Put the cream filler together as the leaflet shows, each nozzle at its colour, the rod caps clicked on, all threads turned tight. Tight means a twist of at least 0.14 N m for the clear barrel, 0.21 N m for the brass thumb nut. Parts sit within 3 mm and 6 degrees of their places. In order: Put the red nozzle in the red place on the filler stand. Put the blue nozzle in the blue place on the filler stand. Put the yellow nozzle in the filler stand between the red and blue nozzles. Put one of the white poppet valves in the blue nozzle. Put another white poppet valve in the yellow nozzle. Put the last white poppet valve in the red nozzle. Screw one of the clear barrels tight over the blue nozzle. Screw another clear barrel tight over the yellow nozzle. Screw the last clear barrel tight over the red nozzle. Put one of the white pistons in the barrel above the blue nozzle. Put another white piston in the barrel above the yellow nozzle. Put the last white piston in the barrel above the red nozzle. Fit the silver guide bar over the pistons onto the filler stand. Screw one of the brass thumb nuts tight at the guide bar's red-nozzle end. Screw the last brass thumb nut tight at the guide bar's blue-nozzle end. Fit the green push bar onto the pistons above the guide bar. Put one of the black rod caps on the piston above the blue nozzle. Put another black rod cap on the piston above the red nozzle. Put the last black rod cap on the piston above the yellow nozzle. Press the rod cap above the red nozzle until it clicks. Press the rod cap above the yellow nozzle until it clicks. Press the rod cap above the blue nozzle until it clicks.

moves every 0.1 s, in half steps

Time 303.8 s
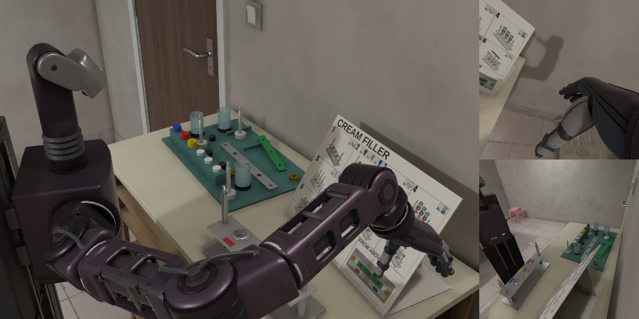C532 R568643396500600500598500521081t513490603i518589604m503590605r489590602l476588586e493614350

R498498501
hold
Ri501500500r500491501l500498501
Rm501500500r500464495l502480506
Ri502500500m502500500r502446473l505455497
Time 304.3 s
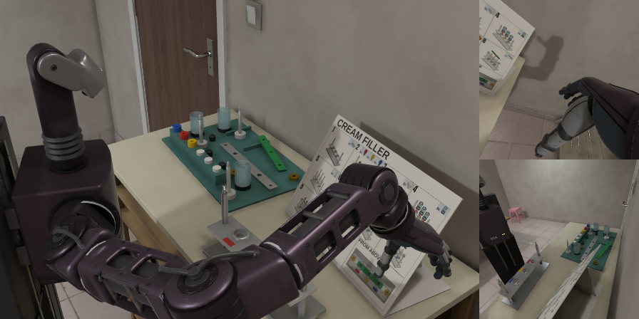C532 R568643396500600500598500521081t513490603i519589604m504590605r489566602l477576590e493614350

Rr502456456l506448473
Rl504466460
hold
Rl500500487
Rr500500498l501500498
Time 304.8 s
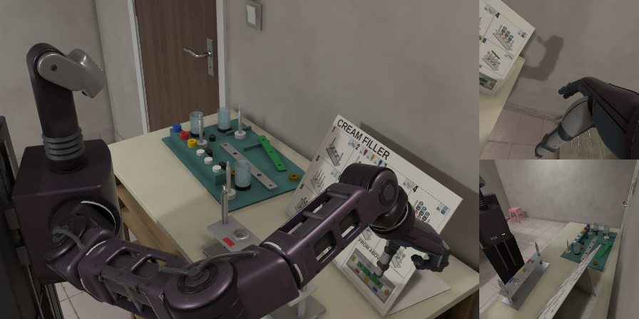C532 R568643396500600500598500521081t513489603i520589604m505590605r491533559l482532552e493614350

Rr500500498l500500498 B499504503
B497514512
R496498506r500500498 B493527524
B489540535
B486550543
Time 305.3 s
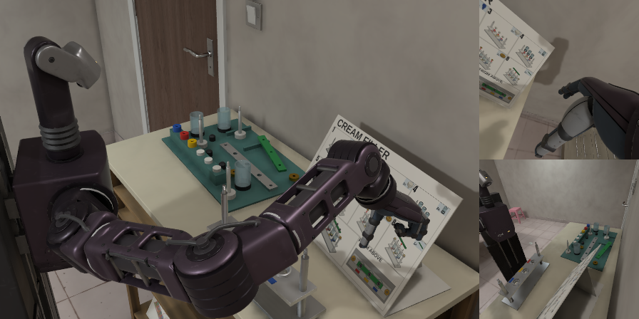C532 R564644420500600500596500529081t513489603i520589604m505590605r491533557l482532550e493614365

Rr500500499 B484557549
B483559551
Rr500501499 B484559551
B485556548
B487548542
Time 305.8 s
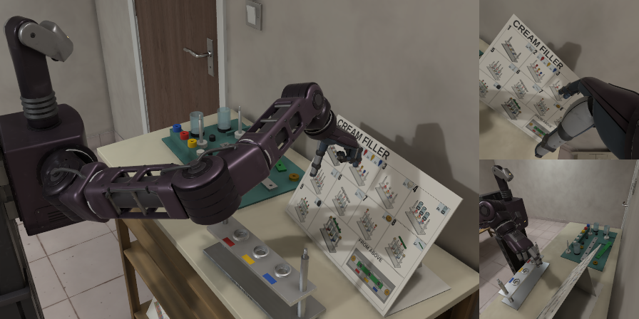C532 R550643471500600500589500545081t513489603i520589604m505590605r491534556l482532550e489614408

B489538533
B493525523
B497512511
B500508507
B502516513
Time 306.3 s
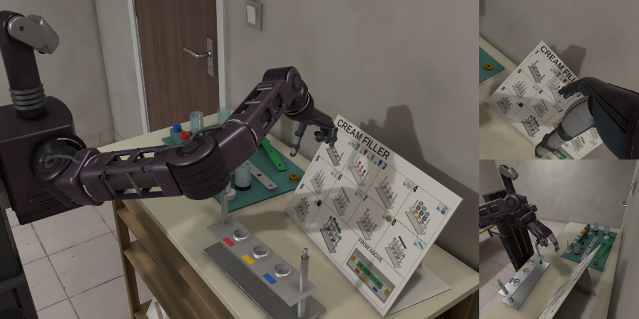C532 R541643493500600500586500551081t513489603i520589604m505590605r491534556l482532550e485614426

B503530526
B503544537
B503554545
B503561551
B502563554
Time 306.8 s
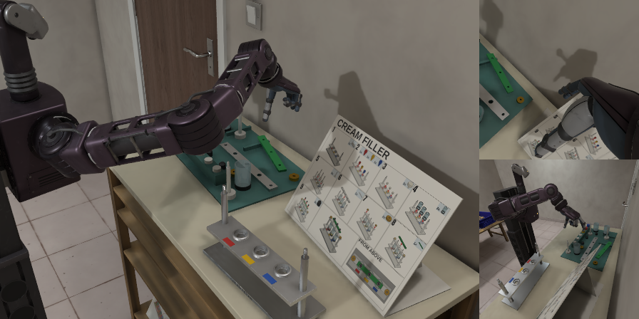C532 R524643542500600500576500564081t513489603i520589604m505590605r491534556l482532550e480614461

B502560552
B502555547
B502546540
B502536531
B502522519
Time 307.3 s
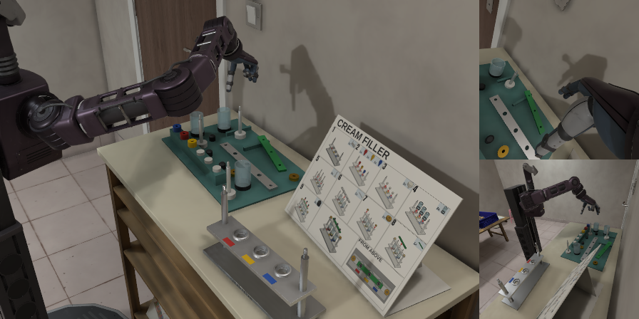C532 R501643582500600500567500575081t513489603i520589604m505590605r491534556l482532550e468614500

B501509508
hold
hold
hold
hold
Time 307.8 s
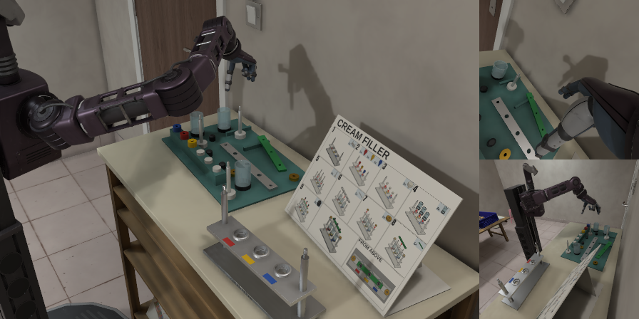C532 R500644585500600500566500575081t513489603i520589604m505590605r491534556l482532550e467614504

hold
hold
hold
hold
hold
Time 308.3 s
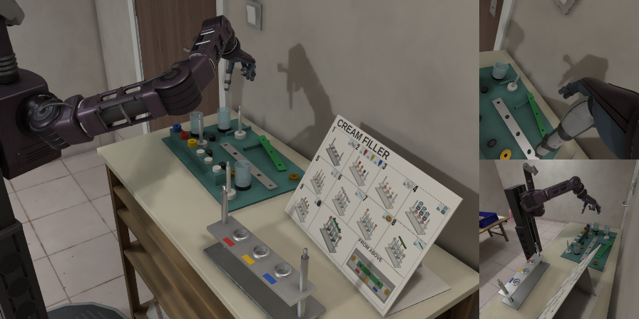C532 R500643585500600500566500576081t513489603i520589604m505590605r491534556l482532550e467614504

R491500504500498500500t500501500m500499500
R460512523500482500500
R425528547500464500500t500505501i500493501m500494500
R405542561500454500500t500516501i500485501m500488500
R404546564500454500500m500488500
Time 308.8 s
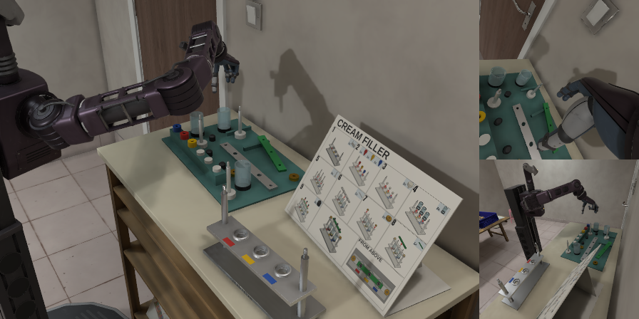C532 R486650594500600500546500589068t513499605i520578606m505581605r491534556l482532550e467616507

R405550561500454500500t500513500i500489500m500488500
R404552559500454500500t500511500i500489500m500488500e504512540
R404556559501454502500t500507500i500495500m500489500e502512546
R407556560501456502500t500506500i500495500m500495500
R410560558501458502500t500501500i500499500m500499500
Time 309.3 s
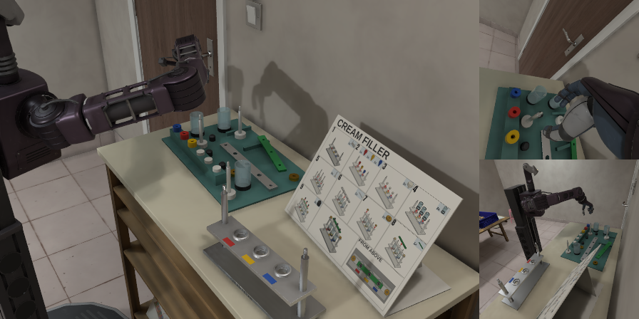C532 R463663609500600500509500600041t513513605i520567605m505567605r491534556l482532550e468619518

R415560554502460499500t500511499i500494500m500496499r500500499l501501499
R445540533502474499500t500500499i500499500m500499500r500499500
Rt501514497i499492498m500492498r500500499
R496500500t500496501i500501500m500500501r500500501
Rt500496501m500501500l500500501
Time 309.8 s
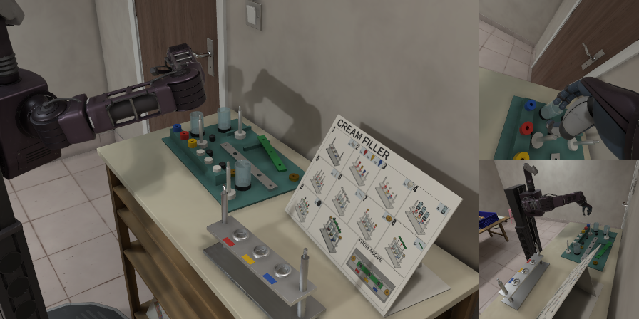C532 R454670615500600500494500600030t513520604i519562605m505562605r492534555l482533549e468623526

Rm500503501
hold
hold
R496498500r500500499
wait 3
R497542499
R497584499
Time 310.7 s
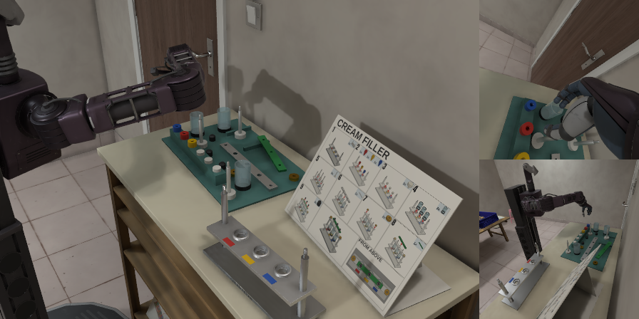C532 R454672615500600500494500600038t513514605i520565606m505565605r492534555l482533550e468624526

R499612498e506548504
R500606500e503544507
R499570498
R497528499
hold
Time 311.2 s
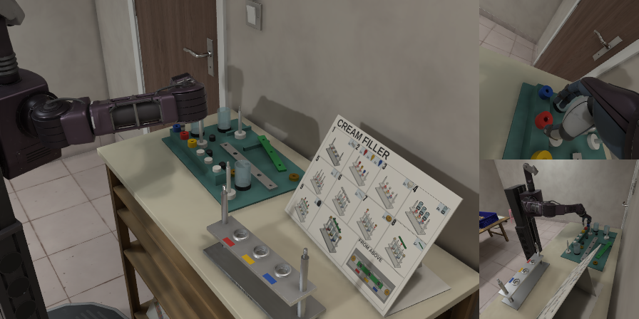C532 R454692615500600500494500600038t513514605i520565606m505565605r492534555l482533550e469633528

hold
hold
R498520501
R498540501t500501500i500499500m500499500
R497542499t500506499i500497499m500497499l500500499
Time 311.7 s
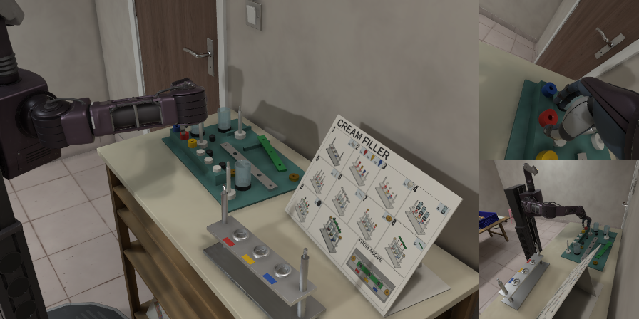C532 R454697615500600500494500600037t513515605i520564606m505564605r492534555l482533550e469635528

R497528499t500505500i500495500m500495500
Rt500505500i500495500m500495500
R497504499t500503500i500496500m500496500
Rt500503500i500495500m500495500
Rt500504500i500495500m500495500l500500501
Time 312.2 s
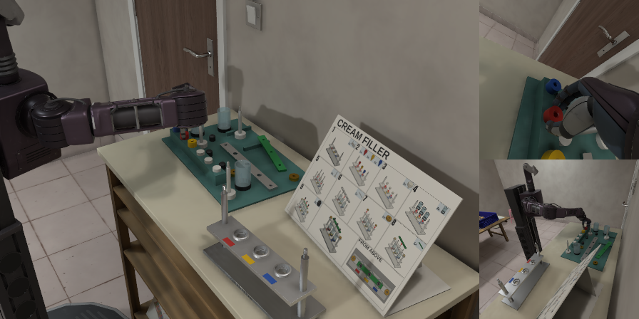C532 R454700615500600500494500600025t513520604i520557605m505558605r492534555l482533550e469637529

Rt500499500i500495500m500501500
Rt499500500i500499500m500499500
Rt500507499i500498499m500497499l501500499
Rt501513497i499496499m500494498r500500498l501500498
Rt501510498i499497499m500496499
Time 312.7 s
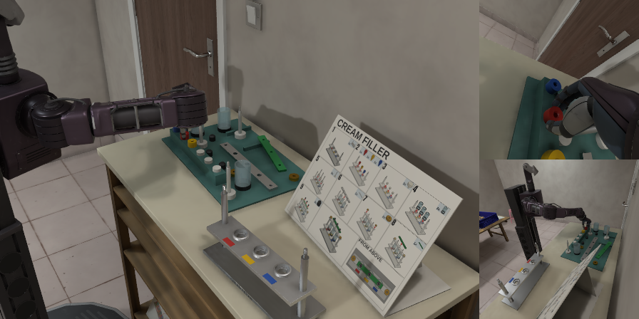C532 R454700615500600500494500600022t513522604i520556605m505557605r492534554l482533549e469637529

R496490502t501509498i499496499m500495498r500500497l500500498
R496448502t501509498m500494498l500500498
R498402501i500495499r500500498
R505378491500502500500t500510498r500500498l501500498
R516380479498508501500r500500498
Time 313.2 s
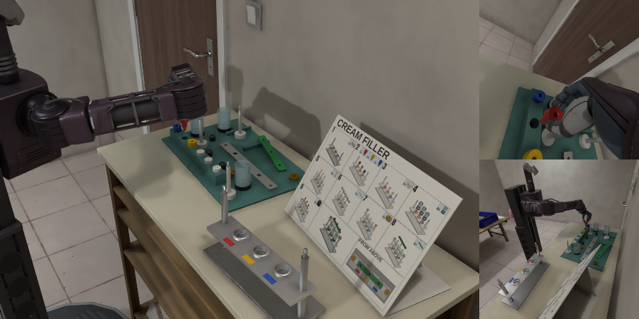C532 R455681614500600500495500600022t514522605i520555605m505557605r492534551l482533546e469630526

R543404455498518501500e502454444
R567432432500528500500t500512497r500500498l500500498e503468423
R585460417500534500500t500511497r500500498
R589476413500536500500t500510498i499496499r500501498l500500498
R591486412500536500500t500511497l500501499
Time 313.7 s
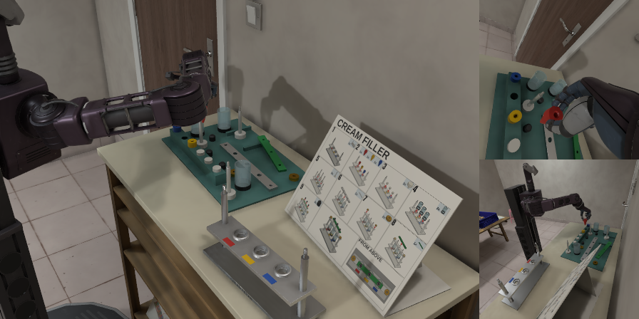C532 R474668596500600501520500598022t514522605i520555605m505557605r492534548l482533544e470624508

R590494410499538498500t499509498l500501499
R590498410497538499500r500501499
R590502410497538499500t500510497l500501499e488512433
R591506412500536500500e487512440
R591508412500536500500r499501499
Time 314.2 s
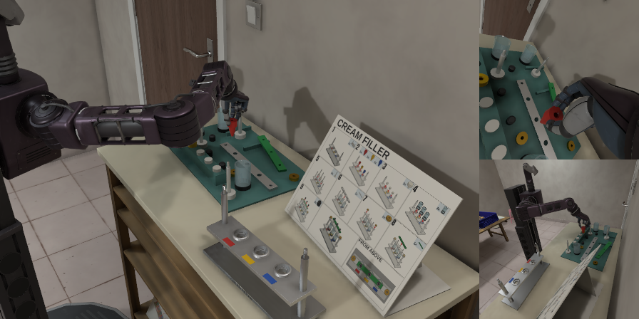C532 R495668576499600500547500588022t513522604i520555605m505557605r492535547l482535543e467627490

R592512409499536498500
R590516410499538498500
R589520413499536498500t500511497r500501500
R584524420497534499500t500512497i499495498m500493498
R553518448497522499500t500514496i499494498
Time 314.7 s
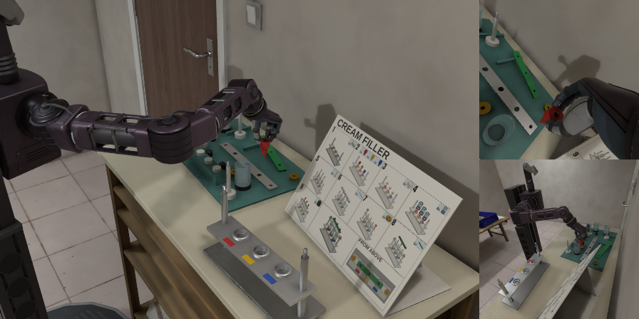C532 R519674553500600500573500568021t513522604i520555605m505557605r491536547l482535543e465632481

hold
hold
Rt500509498i500497499m500495498
hold
hold
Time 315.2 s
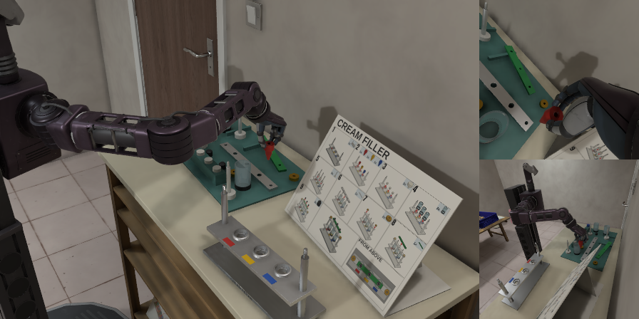C532 R520674552500600500575500566022t513522604i520555605m506557605r491536547l482535543e464632481

Ri499496499 B500500499
B500502492
B500505480
B500508465
B500511451
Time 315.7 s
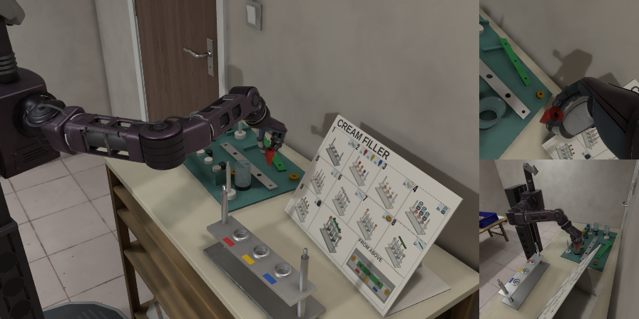C532 R520674541500600499579500561022t513522604i520555605m506557605r491536547l482535543e461632476

B501514440
R497498499 B501516432
B501517427
B501517426
B501517426
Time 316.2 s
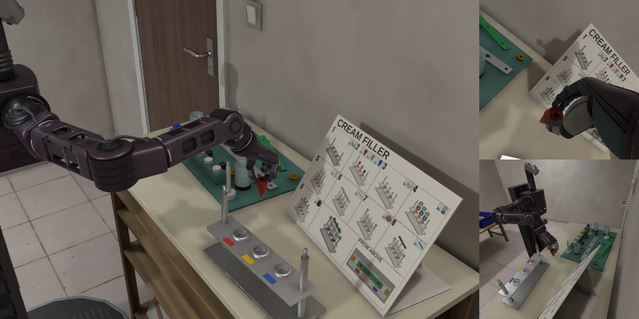C532 R513674503500600500592500538022t513522604i520555605m506557605r491536547l482535543e440632457

B501516432
B501514440
B500512452
B500509464
B500505478
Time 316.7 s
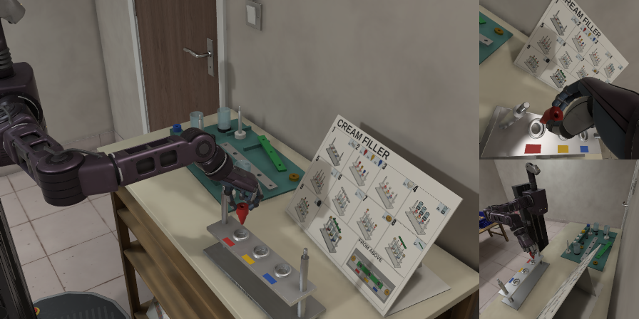C532 R501674479500600500598500521022t513522604i520555605m506557605r491536547l482535543e419632445

hold
hold
Rt501509498m499494498
hold
hold
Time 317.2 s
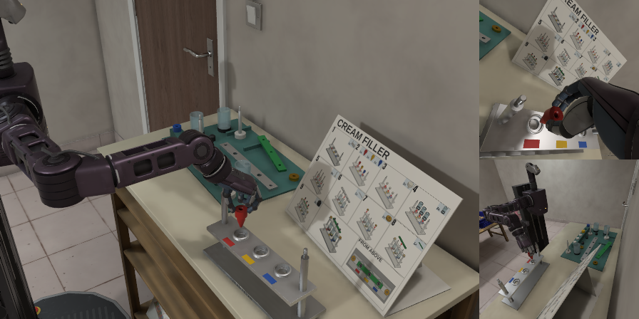C532 R501674478500600500598500520022t513522604i520555605m505557605r491536547l482535543e418632444

hold
hold
R499510498
R498520496500502500500
R498518496
hold
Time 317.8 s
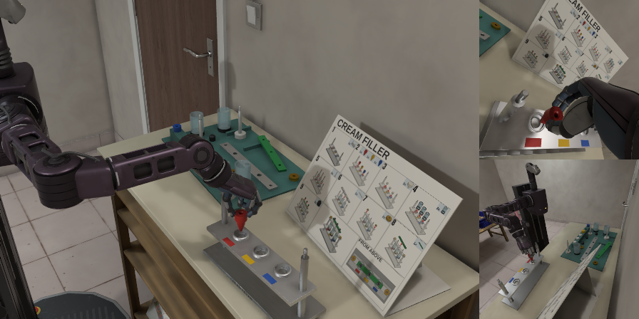C532 R501677477500600500598500519022t514522604i520555605m505556605r491536547l482535543e417633444

hold
hold
R496500506
R496504511
R497522508
R497540504
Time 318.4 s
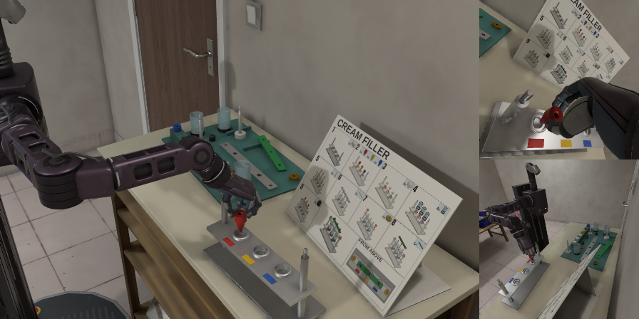C532 R501679478500600500598500519022t514522604i520555605m505556605r491536547l482535543e418633444

R498550501502500499500
R498548501
R498536501
R498522501t499509498
R499512503
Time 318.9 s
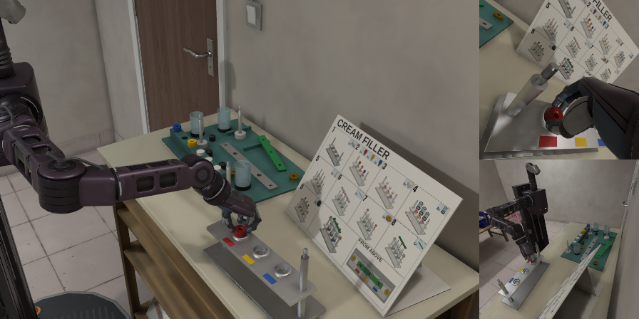C532 R501689478500600501598500519022t514522604i520555605m505556605r491536547l482535543e418636444

Rt499507499i500498500m500496499
Rt500502500i500499500m500499500
Rt501499500i500501500m500501500
R498500501t501497500i500503500m500503500
Rt500496500i500505500m500504500
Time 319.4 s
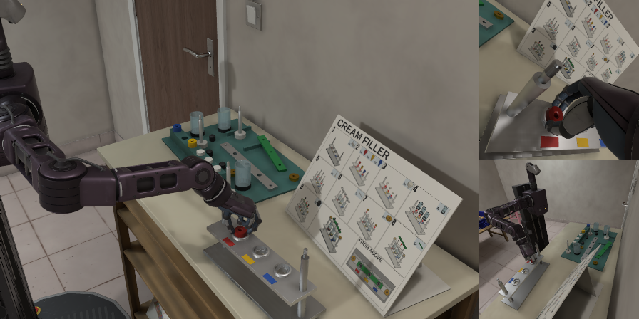C532 R501690478500600501598500519025t514520605i520556605m505558605r491536547l482535543e418636445

Ri500504500
Rm500503500r500500501l500500501
Ri500502500r500499504l500499503
R498490501r500499503
R498446501t499500500r500498505l501498504
